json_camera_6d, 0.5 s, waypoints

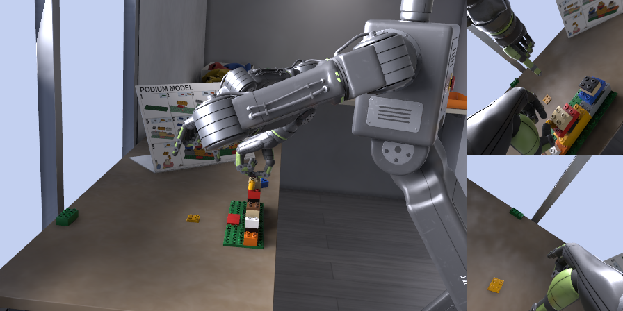R -99 -2 1430, -6 96 26, -97 -12 20, 72, tips 15 -12 123, 15 106 124, 6 43 74, -10 41 66, -21 39 59. L 48 58 1352, -6 96 28, 92 16 -36, 2, tips 18 -34 107, 19 -58 108, 7 -43 74, -10 -40 66, -21 -39 59. Base. Camera 1293, 6 -96 -27
{"right": {"position": [-0.099, -0.002, 1.430], "rotation": [-0.225, 0.244, -0.943, -0.973, -0.116, 0.202], "gripper": 0.072, "thumb": [0.015, -0.012, 0.123], "index": [0.015, 0.106, 0.124], "middle": [0.006, 0.043, 0.074], "ring": [-0.010, 0.041, 0.066], "little": [-0.021, 0.039, 0.059]}, "left": {"position": [0.048, 0.058, 1.352], "rotation": [0.389, -0.233, 0.892, 0.919, 0.162, -0.359], "gripper": 0.002, "thumb": [0.018, -0.034, 0.107], "index": [0.019, -0.058, 0.108], "middle": [0.007, -0.043, 0.074], "ring": [-0.010, -0.040, 0.066], "little": [-0.021, -0.039, 0.059]}, "base": [0.000, 0.000, 0.000]}

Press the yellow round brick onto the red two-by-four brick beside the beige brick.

{"right": {"position": [-0.099, -0.002, 1.430], "rotation": [-0.225, 0.244, -0.943, -0.973, -0.116, 0.202], "gripper": 0.072, "thumb": [0.015, -0.012, 0.123], "index": [0.016, 0.106, 0.124], "middle": [0.006, 0.043, 0.075], "ring": [-0.010, 0.041, 0.066], "little": [-0.021, 0.039, 0.059]}, "left": {"position": [0.047, 0.068, 1.355], "rotation": [0.389, -0.233, 0.892, 0.919, 0.162, -0.359], "gripper": 0.000, "thumb": [0.018, -0.040, 0.107], "index": [0.019, -0.052, 0.108], "middle": [0.007, -0.043, 0.074], "ring": [-0.010, -0.040, 0.067], "little": [-0.021, -0.039, 0.059]}, "base": [0.000, 0.000, 0.000]}
